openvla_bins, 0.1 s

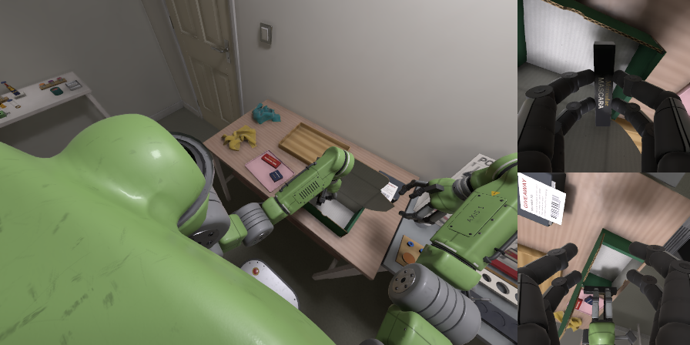R 490 104 565, -12 39 91, -32 86 -40, 56, tips 18 -36 147, 18 36 146, -18 36 146, -18 -36 146. L 269 84 731, 16 46 88, -90 -30 32, 18, tips 18 16 147, 18 -17 146, -18 -17 146, -18 17 146. Base. Camera 767, 0 -56 -83

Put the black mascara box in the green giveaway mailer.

128 128 128 128 128 128 114 128 128 128 128 128 128 128 128 128 128 128 128 140 136 124 125 130 141 6 128 128 128 128 128 128 128 128 128 128 128 128 128 128 128
